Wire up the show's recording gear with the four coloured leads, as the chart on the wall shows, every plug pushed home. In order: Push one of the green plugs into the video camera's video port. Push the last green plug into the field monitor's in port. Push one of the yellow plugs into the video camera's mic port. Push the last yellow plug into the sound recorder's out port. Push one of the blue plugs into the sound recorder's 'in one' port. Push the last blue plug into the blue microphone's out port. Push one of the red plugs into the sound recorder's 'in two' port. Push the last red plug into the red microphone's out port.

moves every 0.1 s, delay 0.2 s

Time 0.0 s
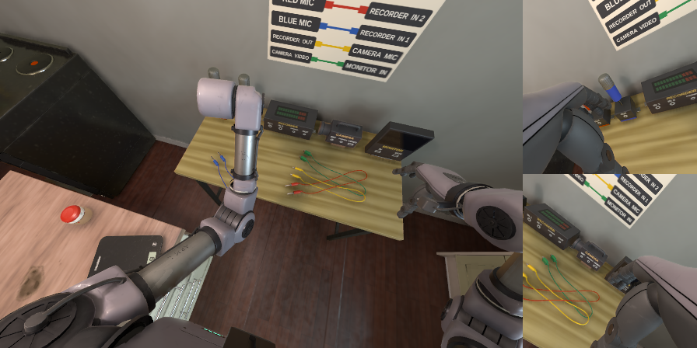C566 R591606284500600500530500595096t515488623i526605624m505606625r484606622l460602603e613615213 L484612351507600507506507400096t515512623i526395624m505394625r484394622l460398603e482624270 E517566

hold
B499498503
B495492512
B491483525
B486474539
B482466551
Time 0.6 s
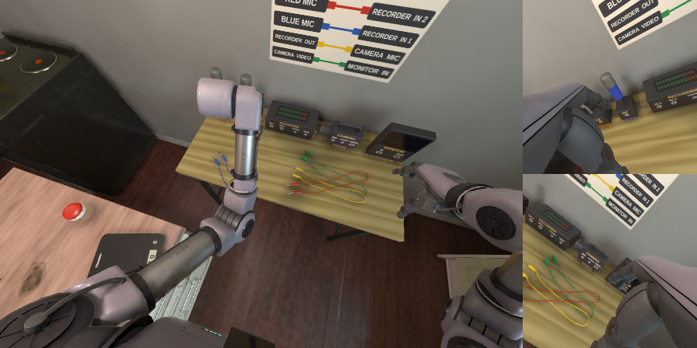C565 R589607287500600500527500596096t515488623i526605624m505606625r484606622l460602603e612616216 L480613351506600507509507401096t515512623i526395624m505394625r484394622l460398603e481625269 E517566

B479460560
B477455568
B475450576
B474446580
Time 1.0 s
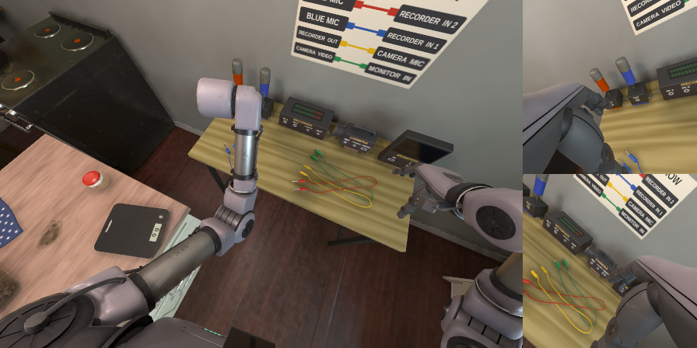C565 R588605286500600500525500597096t515488623i526605624m505606625r484606622l460602603e613615216 L477611347506600508512507401096t515512623i526395624m505394625r484394622l460398603e480624266 E517566

B474445581
B474446581
B474448579
B475451573
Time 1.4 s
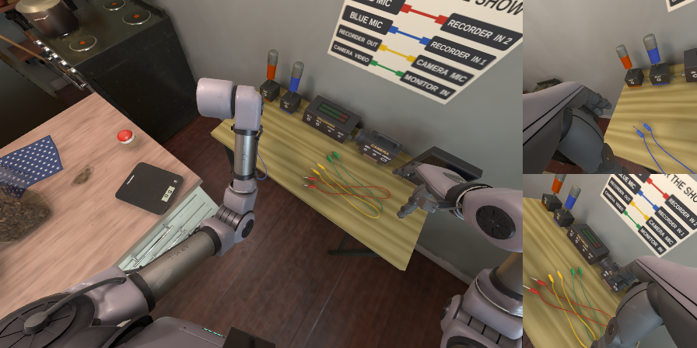C566 R589606288500600500524500597096t515488623i526605624m505606625r484606622l460602603e615615218 L479612348506599508512507401096t515512623i526395624m505394625r484394622l460398603e482624267 E517566

B478455567
B481462557
B484469548
B487477535
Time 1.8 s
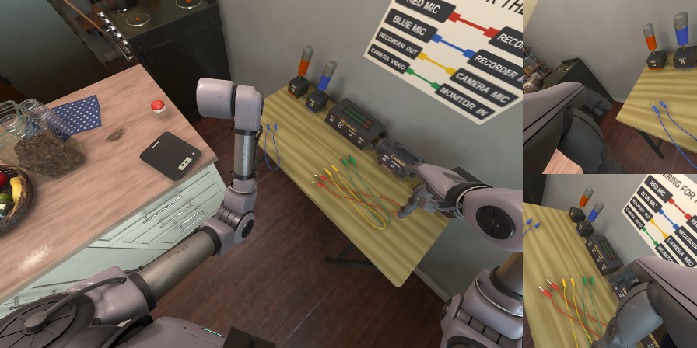C566 R591607289500600500526500597096t515488623i526605624m505606625r484606622l460602603e616617218 L482613351506599508510507401096t515512623i526395624m505394625r484394622l460398603e483626270 E517566

B492486522
B497494510
hold
hold
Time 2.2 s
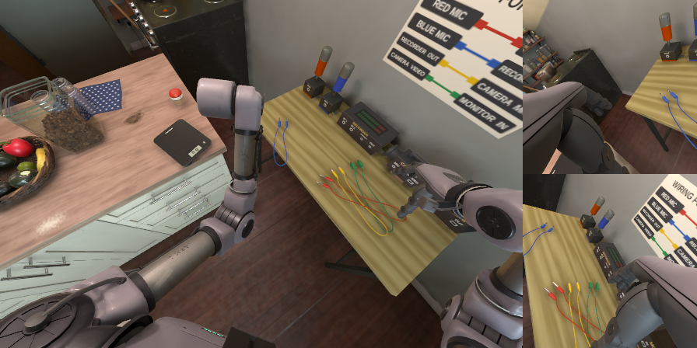C565 R590610287500600500530500595096t515488623i526605624m505606625r484606622l460602603e612619216 L483615354507600507506507400096t515512623i526395624m505394625r484394622l460398603e482628273 E517566

hold
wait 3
Rr500499500
Rr502480500l502492504
Rr504448487l508464505
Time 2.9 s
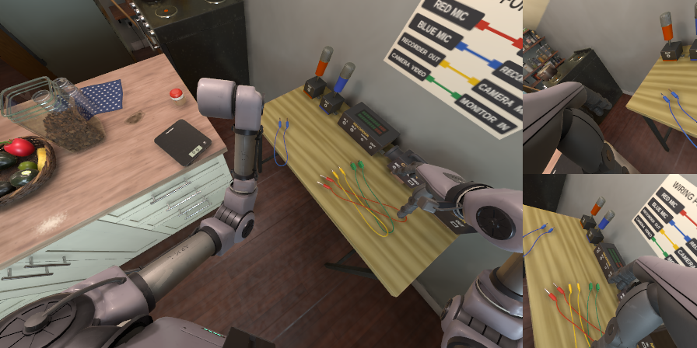C565 R590610287500600500530500595096t515488623i526605624m505606625r484606622l460602603e612619215 L484615354507600507506507400096t515512623i526395624m505394625r484394622l460398603e482628273 E517566

Rr505439457l512440485
Rr502461448l510449457
Rr500488463l504475456
Rr500499485
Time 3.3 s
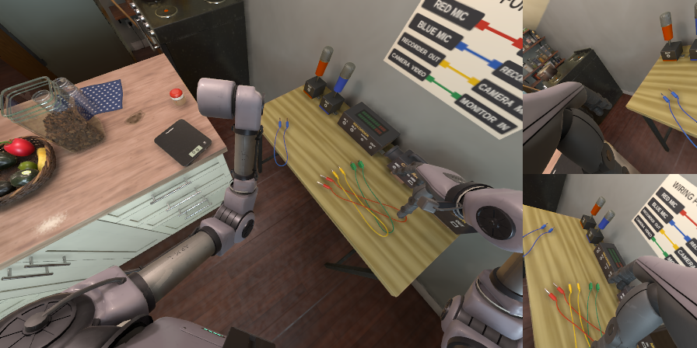C565 R590610287500600500530500595096t515488623i526605624m505606625r489541582l473540587e612619215 L484615354507600507506507400096t515512623i526395624m505394625r484394622l460398603e482628273 E517566

Rr500500495l500501491
Rl500501496
hold
R499501501501501501500
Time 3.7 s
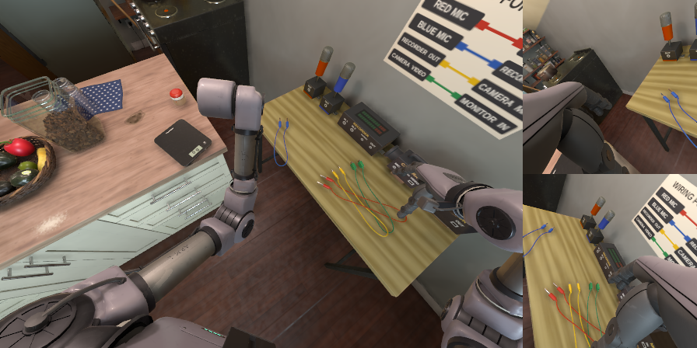C565 R590610287500600500530500595096t515488623i526605624m505606625r489540566l473537561e612619215 L484615354507600507506507400096t515512623i526395624m505394625r484394622l460398603e482628273 E517566

R498502502502503503500
R498502503502504505500
R497503504503506507500
R496504506504507508500
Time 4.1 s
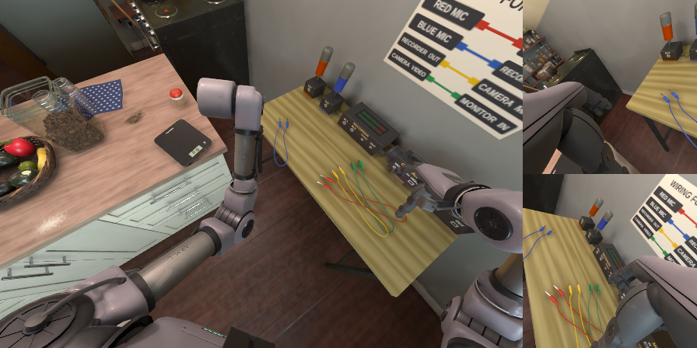C565 R590610288496600502533499594096t515488623i526605624m505606625r489540566l473537560e612619215 L484615354507600507506507400096t515512623i526395624m505394625r484394622l460398603e482628273 E517566

R494504506505508510500
R494504507505510512500
R494505508506511514500
R493506509506512516500
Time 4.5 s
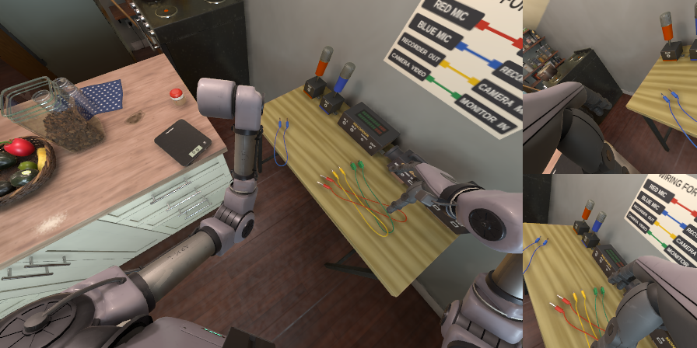C565 R587612291483598510544499590096t515488623i526605624m505606625r489540566l473537560e612620212 L484615354507600507506507400096t515512623i526395624m505394625r484394622l460398603e482628273 E517566

R492505509507514518500
R492504509507515519500
R492504510507516521500
R492505510507517524500
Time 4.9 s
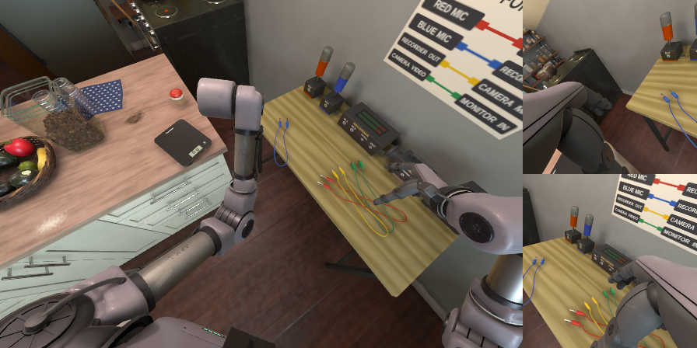C565 R583613295463590524560504580096t515488623i526605624m505606625r489540566l473537560e612622207 L484615354507600507506507400096t515512623i526395624m505394625r484394622l460398603e482628273 E517566

R492504510507518527500
R493503509506518528500
R494502508506519530500
R495502508506520533500
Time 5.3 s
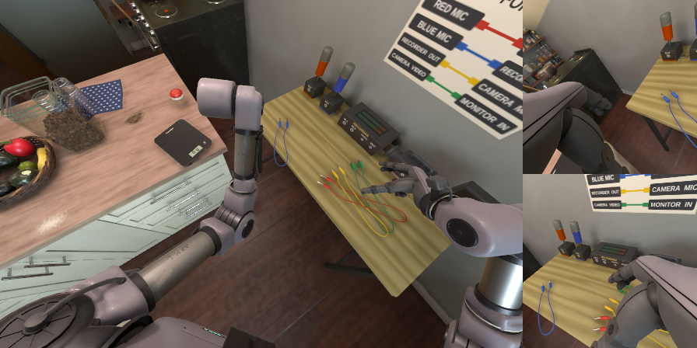C565 R579614300443570543574521564096t515488623i526605624m505606625r489540566l473537560e611624202 L484615354507600507506507400096t515512623i526395624m505394625r484394622l460398603e482628273 E517566

R497502506505520535500
R499502505504520536500
R500501504503521538500
R501502503502521539500
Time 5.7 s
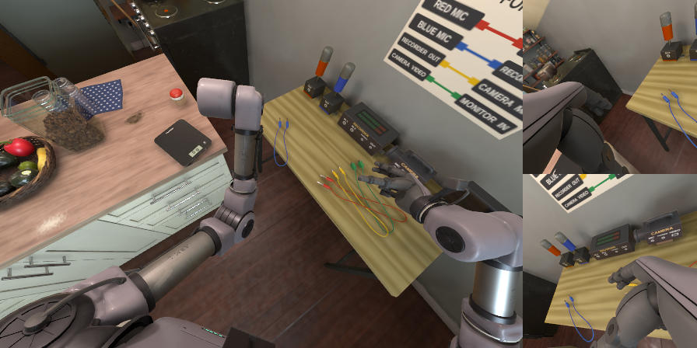C565 R577614304433534566571554545096t515488623i526605624m505606625r489540566l473537560e611625193 L484615354507600507506507400096t515512623i526395624m505394625r484394622l460398603e482628273 E517566

R504502502502520541500
R506503500502520543500
R507504498501520544500
R509506497500519546500
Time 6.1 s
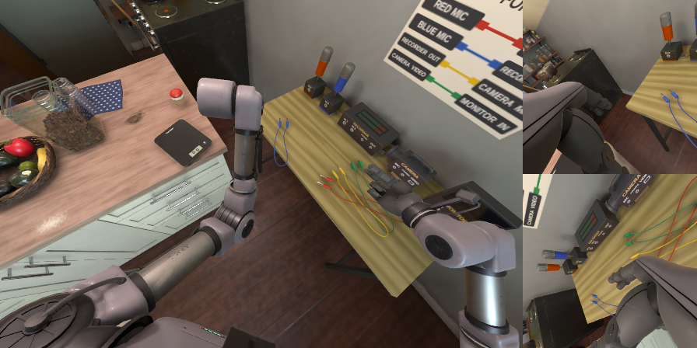C565 R579613305446495584541586531096t515488623i526605624m505606625r489540566l473537560e611625186 L484615354507600507506507400096t515512623i526395624m505394625r484394622l460398603e482628273 E517566

R510507495499518545500
R511508494499518547500
R511509492499517547500
R512511491499516547500
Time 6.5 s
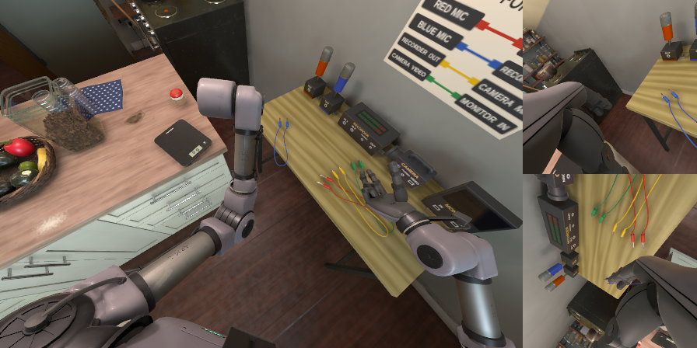C565 R584614304478473594494596526096t515488623i526605624m505606625r489540566l473537560e610625179 L484615354507600507506507400096t515512623i526395624m505394625r484394622l460398603e482628273 E517566

R512512490499515547500
R511513489499514547500
R510513488500513547500
R510513488500512546500
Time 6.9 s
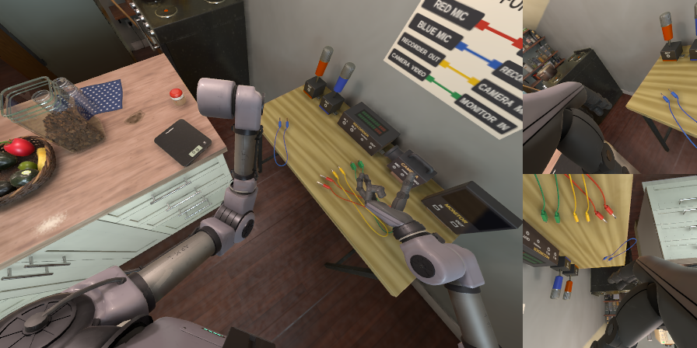C565 R591619300523474594437569535096t515488623i526605624m505606625r489540566l473537560e610622170 L484615354507600507506507400096t515512623i526395624m505394625r484394622l460398603e482628273 E517566

R508512488500511544500e500494485
R507511488501510543500e500491486
R507511487502510542500e500492486
R507510487502509540500
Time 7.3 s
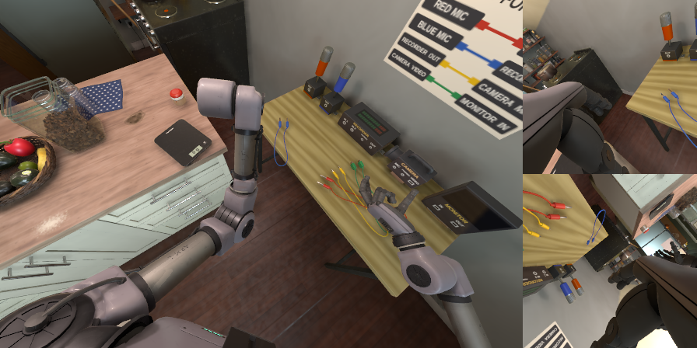C565 R596625294548498588414518548096t515488623i526605624m505606625r489540566l473537560e610619164 L484615354507600507506507400096t515512623i526395624m505394625r484394622l460398603e482628273 E517566

R506509488503508539500
R506508488504507536500
R506507488504507535500
R506506489504506533500
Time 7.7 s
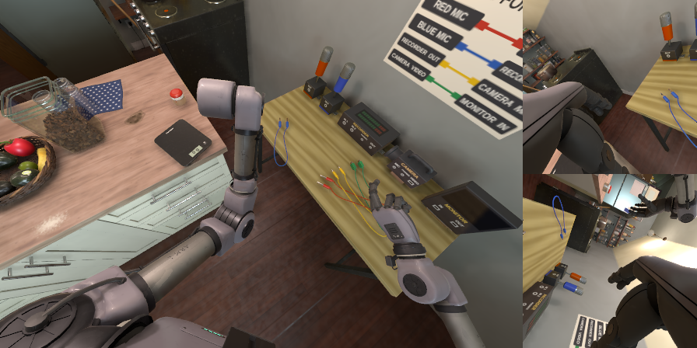C565 R598630289553522582424469557096t515488623i526605624m505606625r489540566l473537560e610616159 L484616354507600507506507400096t515512623i526395624m505394625r484394622l460398603e482628273 E517566

R505505490504505530500
R505504490505505528500
R504503490505505526500
R504502491505504524500
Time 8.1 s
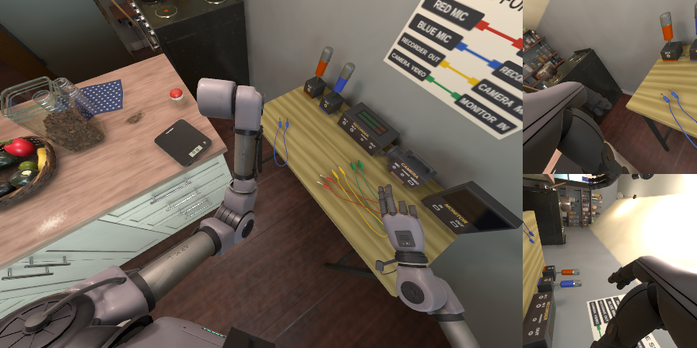C565 R600633285545539580449437559096t515488623i526605624m505606625r489540566l473537560e610613155 L484616354507600507506507400096t515512623i526395624m505394625r484394622l460398603e482628273 E517566

R504501492505503520500
R504501493504503518500
R503501494504503515500
R503500495503502513500
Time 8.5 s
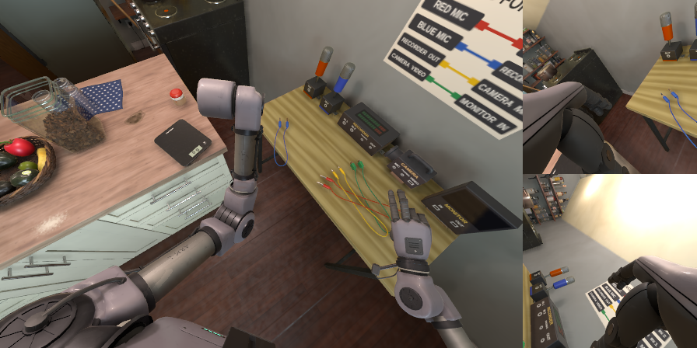C565 R602634281535546581475421556096t515488623i526605624m505606625r489540566l473537560e610611153 L484616354507600507506507400096t515512623i526395624m505394625r484394622l460398603e482628273 E517566

R503500495503502510500
R502500496502501507500
R501501498502501505500
R501500499
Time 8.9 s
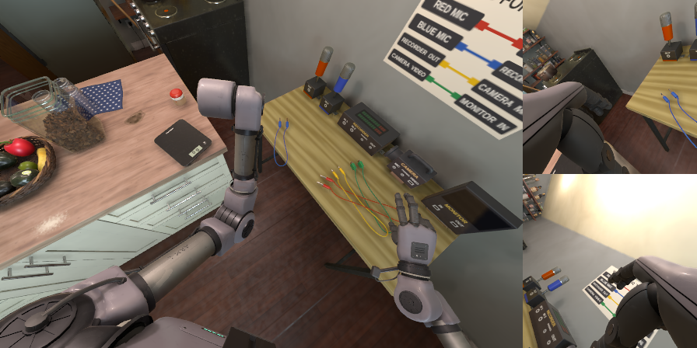C565 R602634279530548582489416553096t515488623i526605624m505606625r489540566l473537560e610609152 L484616354507600507506507400096t515512623i526395624m505394625r484394622l460398603e482628273 E517566

hold
R500500500500500500500
hold
hold
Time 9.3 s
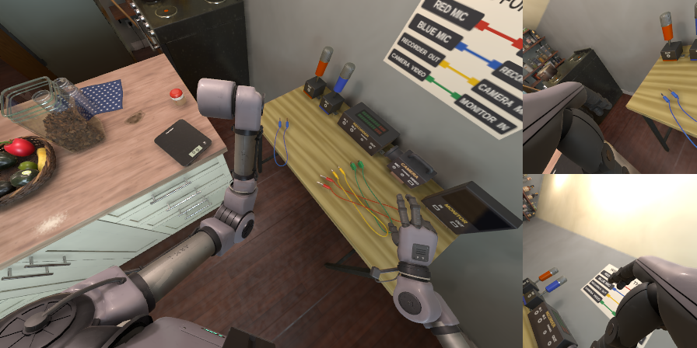C565 R603634279530548583491415552096t515488623i526605624m505606625r489540566l473537560e610610152 L484616354507600507506507400096t515512623i526395624m505394625r484394622l460398603e482628273 E517566

E496499
E479494
E450487
E416477
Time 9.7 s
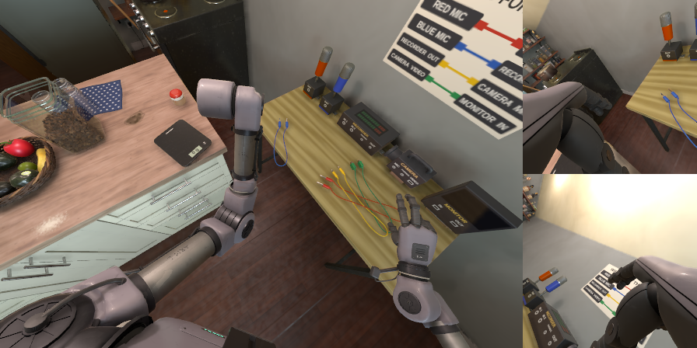C565 R602634279529548583491415552096t515488623i526605624m505606625r489540566l473537560e610610152 L484616354506600507506507400096t515512623i526395624m505394625r484394622l460398603e482628273 E516565

E384469
E361463
E351460
E356461
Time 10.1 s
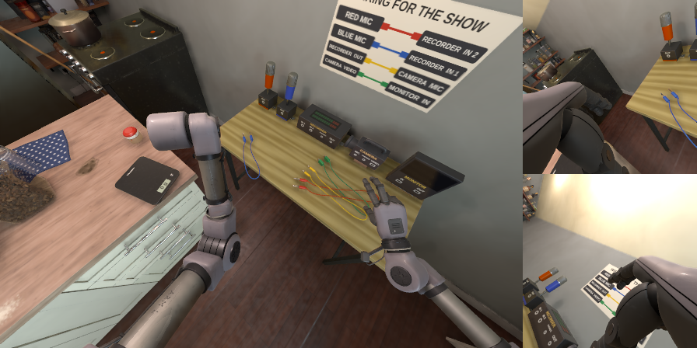C562 R589634301504548588476415547096t515488623i526605624m505606625r489540566l473537560e634609181 L454615338504600509535507407096t515512623i526395624m505394625r484394622l460398603e476628259 E493559

E372465
E401473
E438484
hold
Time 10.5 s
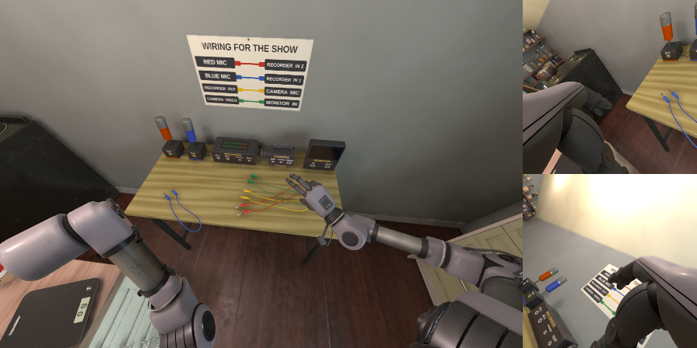C551 R532634334455548575454415526096t515488623i526605624m505606625r489540566l473537560e634610259 L398616290499600510581507441096t515512623i526395624m505394625r484394622l460398603e460628237 E461550

hold
hold
hold
hold
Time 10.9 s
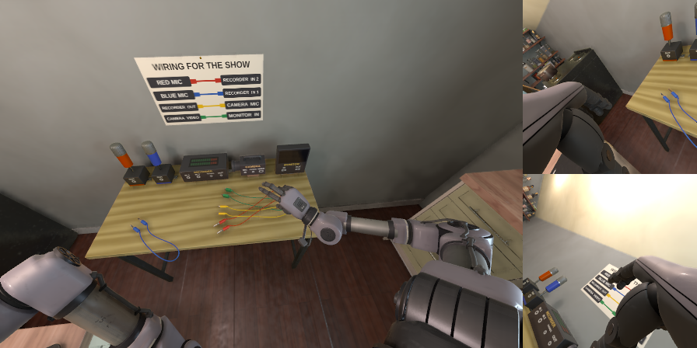C549 R511633340439548564449415515096t515488623i526605624m505606625r489540566l473537560e628609289 L390615268496600509592507460096t515512623i526395624m505394625r484394622l460398603e462627230 E454549

hold
R502499506499503501500t500501500i500499500m500499500
R504499514499506502500t500504501i500496501m500495500
R507498524498510504500t500508501i499493501m500492500
R510498533498513506500t500510501i499491501m500490500
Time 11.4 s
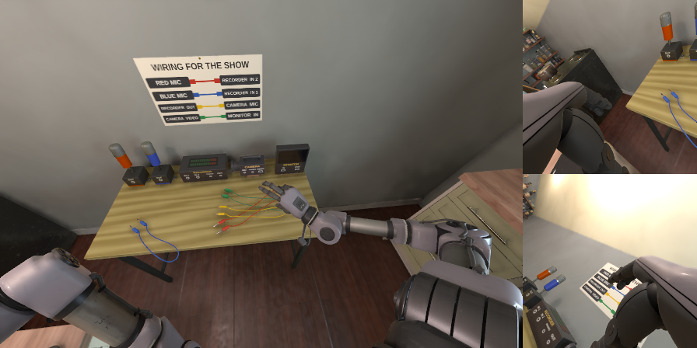C549 R511633343441547565451415518096t515489623i526603625m505605625r489540566l473537560e627611289 L390615268496600509592507461096t515512623i526395624m505394625r484394622l460398603e462627229 E454549

R512498539497516507500t500510500i499490500m500490500
R513499540497517507500t500510500i499490500m500489500
R513502539496517507500t500510500i499490500m500489500
R513505538495517508500t500511500i499490500m500489500
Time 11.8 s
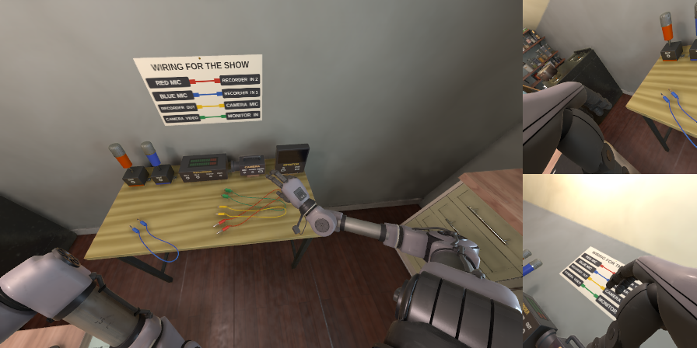C549 R516632358451545575464412530073t515502624i524591626m505591625r489540566l473537560e622620285 L390615268496600509592507461096t515512623i526395624m505394625r484394622l460398603e462627229 E454549

R513508536493517508500t500511500i499490500m500489500
R512510534492517508500t500511500i499490500m500489500
R510513531491515507500t500510500i499490500m500489500
R507517529490514508500t500510500i499489500m500490500
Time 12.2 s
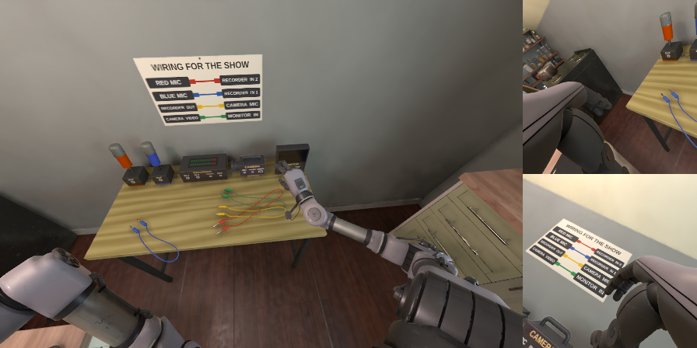C549 R521635372463548580480412543050t515514624i523579626m505579625r489540566l473537560e615629283 L390615268496600509592507461096t515512623i526395624m505394625r484394622l460398603e462627229 E454549

R503520525489514508500t500509500i499494500m500495500
R500522522488513508500t500503500i500495500m500496500
R495525519487511508500t500503500
R490527517486510508500t501510497i499493498m500494498r500500499l500500499
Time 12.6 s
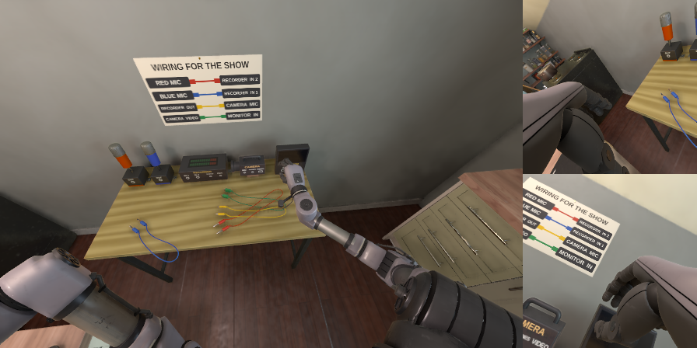C549 R524643384473557578502420560026t515526624i522568626m505568625r489540566l473537560e598642280 L390615267496600509592507461096t515512623i526395624m505394625r484394622l460398603e462627229 E454549

R484529513485508508500t500501500i500500499m500499500r500499500
R478529509484506508500t499499500r500499500
R472528505484504508500t499496501i500503501m500502501r500500501
R466527501484503508500r500501500
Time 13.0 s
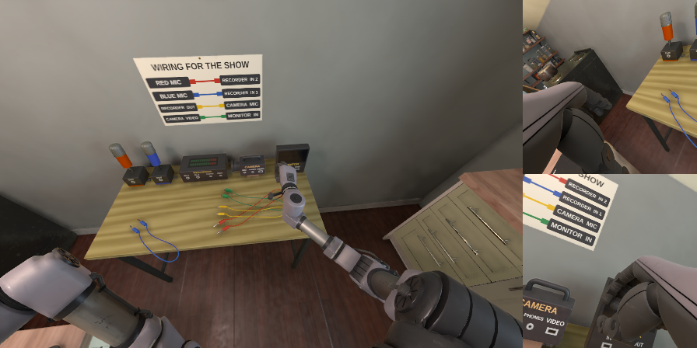C549 R518656390474570567518435574021t515529624i522565625m505565625r489539566l473537559e580649279 L390615268496600509592507461096t515512623i526395624m505394625r484394622l460398603e462627230 E454549

R460526498484501508500
R457524495484499508500
R454520492485498508500
R452517489485497508500
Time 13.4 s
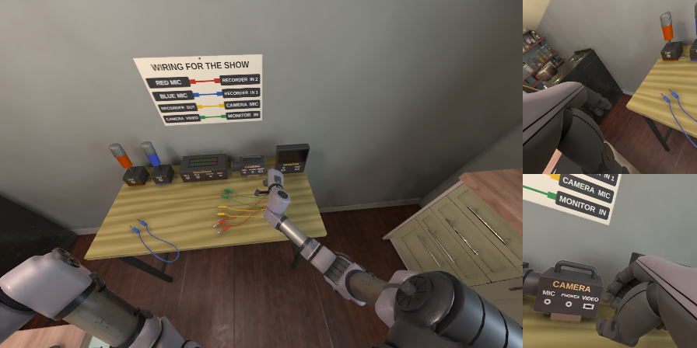C549 R502667389466579551526456586023t515528624i522566626m505566625r489540566l473537559e561651279 L390615268496600509592507461096t515512623i526395624m505394625r484394622l460398603e462627230 E454549

R452512487487495507500
R451510485488494506500
R454507485489494506500
R456507486489495506500
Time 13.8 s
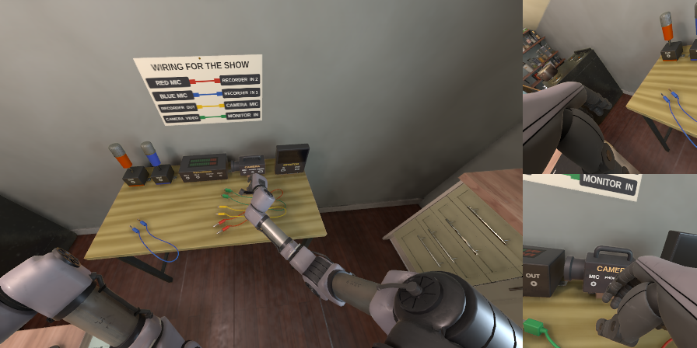C549 R482673383456583532524476594023t515528624i522566626m505566625r489540566l473537559e545649278 L390615268496600509592507461096t515512623i526395624m505394625r484394622l460398603e462627230 E454549

R466505489492496504500
R478503493495497502500
R490501496497498501500
hold
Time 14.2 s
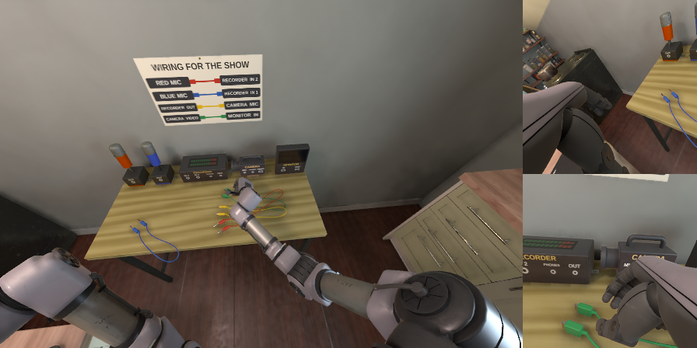C549 R467675377449584520519489597023t515528624i522566626m505566625r489540566l473537559e535646278 L390615268496600509592507461096t515512623i526395624m505394625r484394622l460398603e462627230 E454549

R500500500
hold
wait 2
R496503501m500501500
R491507502500501500500
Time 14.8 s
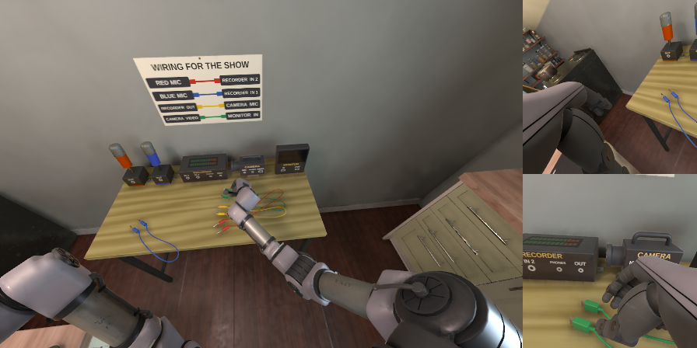C549 R466675377448584518519490598023t515528624i522566626m505566625r489540566l473537559e534646278 L390615268496600509592507461096t515512623i526395624m505394625r484394622l460398603e462627229 E454549

R484513502
R481518502500501500500
R485519501
R492519500500501500500
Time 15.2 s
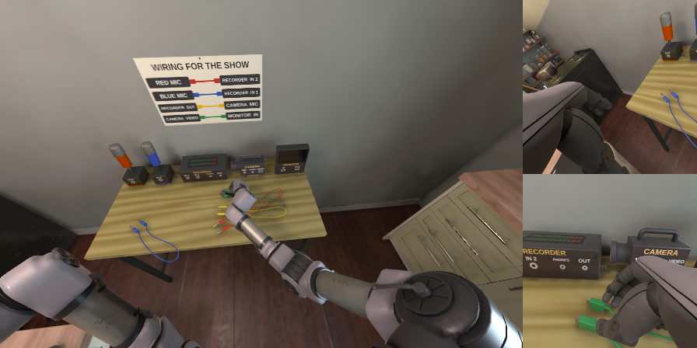C549 R460680378449584519520490598024t515528624i522566626m505567625r489540566l473537559e529643280 L390615268496600509592507461096t515512623i526395624m505394625r484394622l460398603e462627229 E454549

R498517500
R500515499
R500510500
R500507500
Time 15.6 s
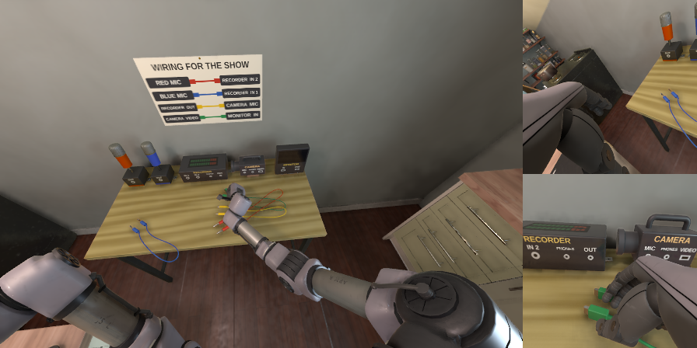C549 R458687378449584519521490597024t515528624i522566626m505567625r489540566l473537559e528642280 L390615268496600509592507461096t515512623i526395624m505394625r484394622l460398603e462627229 E454549

hold
hold
hold
Rt500503500i500496500m500498501
Rt500504500i499494500m500497501
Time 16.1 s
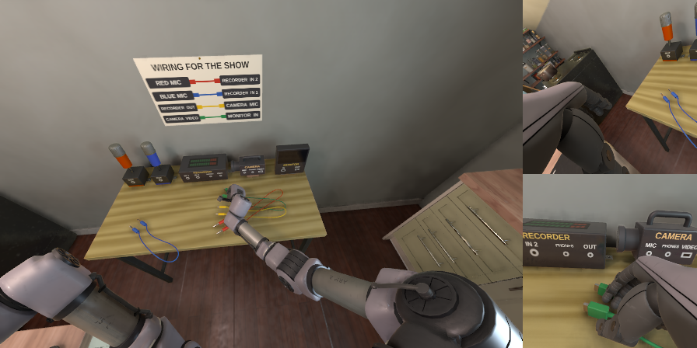C549 R458688378449584520521490597023t515528624i522566626m505565624r489540566l473537559e528642281 L390615268496600509592507461096t515512623i526395624m505394625r484394622l460398603e462627229 E454549

Rt500504500i499494500m500497501
Rt500504500i499494499m500496500
R500504498t500503500i499494499m500496500
Rt500504500i500495500m500495500
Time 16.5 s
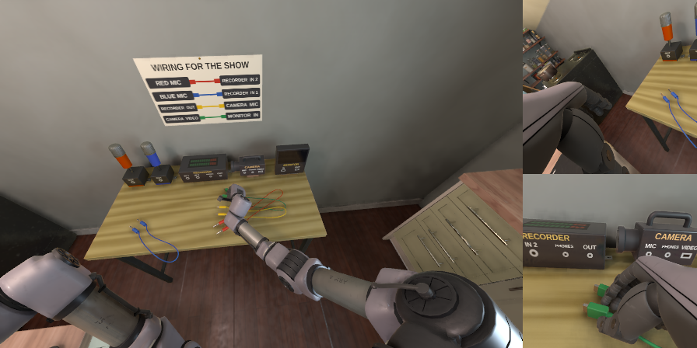C549 R458688378449584520521489597014t515532624i522559625m505563625r489540566l473537559e528642281 L390615268496600509592507461096t515512623i526395624m505394625r484394622l460398603e462627229 E454549

Rt500499500i500501500
Rm500495500
Rm500495500
Rm500495500
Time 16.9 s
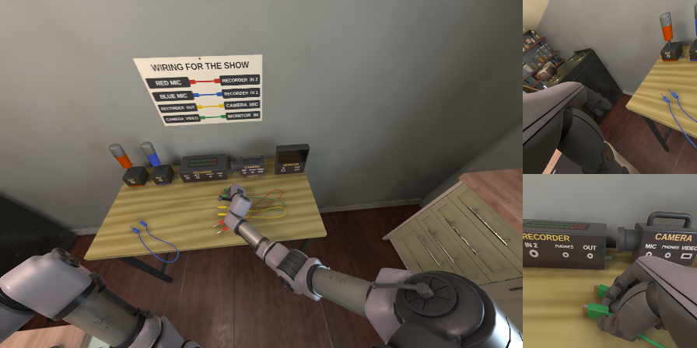C549 R458688379449584520520489597012t515532624i521558625m505561625r489540566l473537559e528642281 L390615268496600509592507461096t515512623i526395624m505394625r484394622l460398603e462627229 E454549

Rm500494500
Rm500494500
Rm500494499
Rm500493499
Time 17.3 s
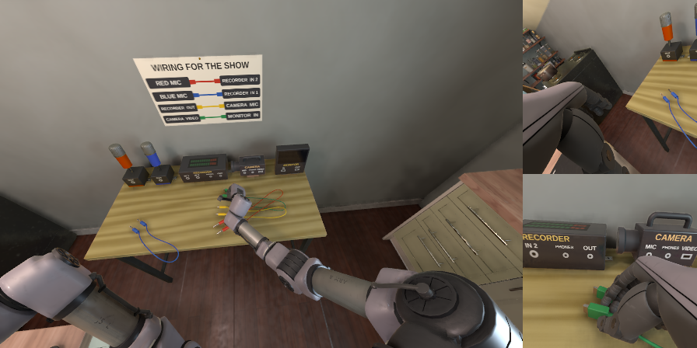C549 R458688379449583520520489597011t515532624i521559625m505557626r489540566l473537559e528642281 L390615268496600509592507461096t515512623i526395624m505394625r484394622l460398603e462627229 E454549

hold
Rt500501500m500498499
Rt502517495i499492498m500492496r500500499l500500499
Rt504532487i499485494m500485491r500500497l500500498
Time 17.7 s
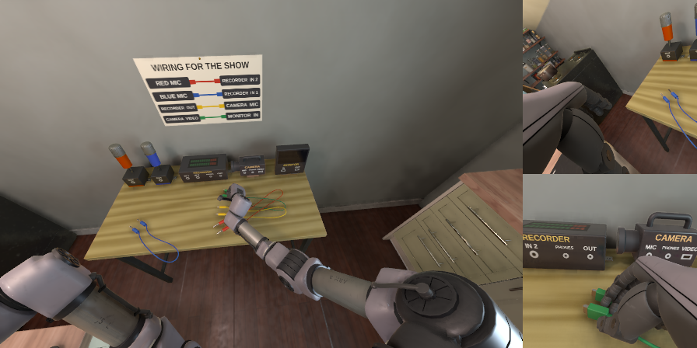C549 R458688379449583520520489597010t515531624i521559625m505554626r489540566l473537559e528642281 L390615268496600509592507461096t515512623i526395624m505394625r484394622l460398603e462627229 E454549

Rt505539479i498480491m500480488l500500497
Rm500480488r500500497
R501503497r500500497l500500498
R501500497t505537480i498480491m500479488l500500498
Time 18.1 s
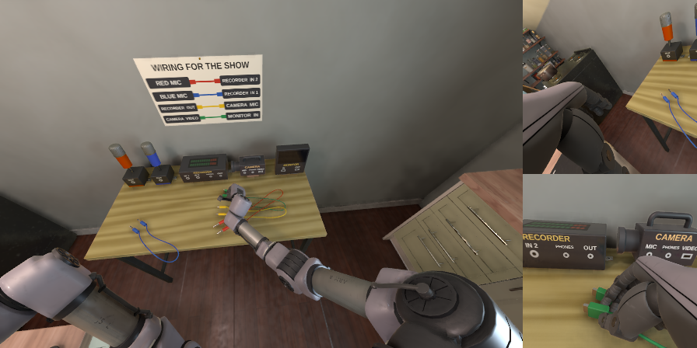C549 R458688379449583520520489597004t515536623i521557625m505554625r489540563l473537556e528642281 L390615268496600509592507461096t515512623i526395624m505394625r484394622l460398603e462627229 E454549

R502492498498501502500i498479491r500500497l500500498
R504480500496503504500
R507470504493506506500t504532485i499482492m500481490r500501497l500501498
R510467506491508508500t504528488i499484494m500483492r500501497l500501498
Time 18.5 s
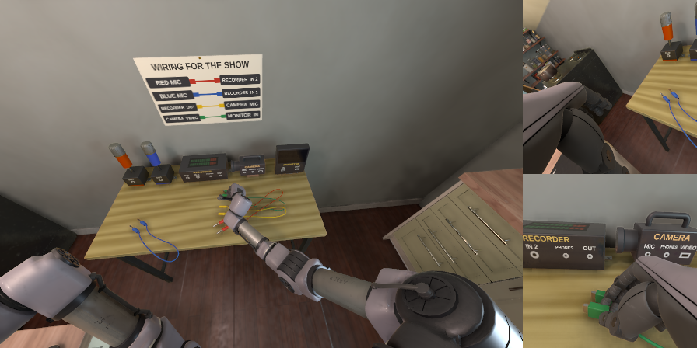C549 R459684378447583518523493597004t515536623i521557625m505554625r489540559l473537554e528643280 L390615268496600509592507461096t515512623i526395624m505394625r484394622l460398603e462627230 E454549

R514473506489510510500m500483491l500501498
R516483506488510512500m500483491r500501498
R519491506487511512500t504530487i499484493l500501499
R520497507487511512500m500483491r500501499
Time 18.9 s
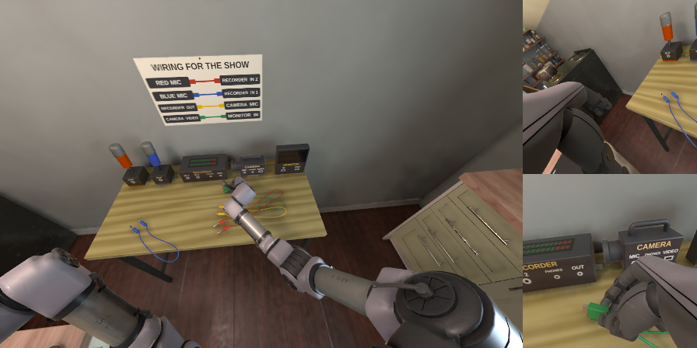C549 R464673380438577514535511593004t515535624i521556626m505553626r488542556l473539552e532643283 L390615268496600509592507461096t515512623i526395624m505394625r484394622l460398603e462627229 E454549

R519499507488511511500
R519499507488511512500
R519499506488511512500
R520500506488511511500
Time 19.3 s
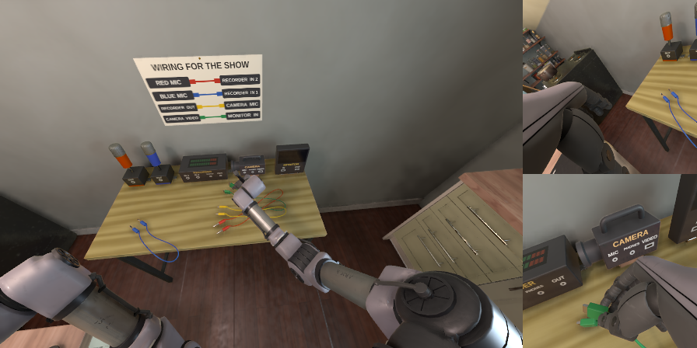C549 R471672383427567512545534582004t515535624i521556625m505552626r488543555l472539551e538643287 L390615268496600509592507461096t515512623i526395624m505394625r484394622l460398603e462627229 E454549

R520500507487511511500
R519499507487510512500
R519498507488510512500
R520499506488511512500
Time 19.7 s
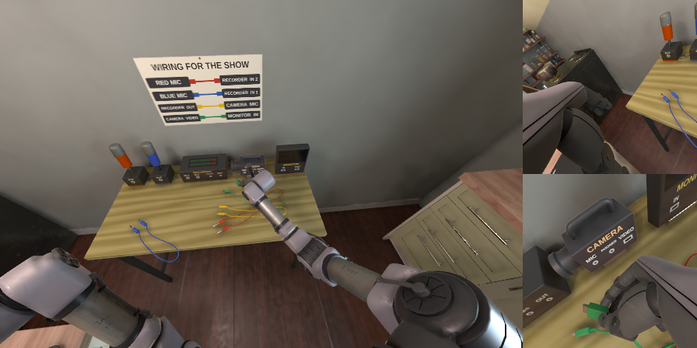C549 R479671386419557513549556567004t515535624i521556625m505552626r488543555l472539551e547643292 L390615268496600509592507461096t515512623i526395624m505394625r484394622l460398603e462627230 E454549

R519500505488511512500
R520500506487511512500
R520499506487511512500
R519499506488510511500
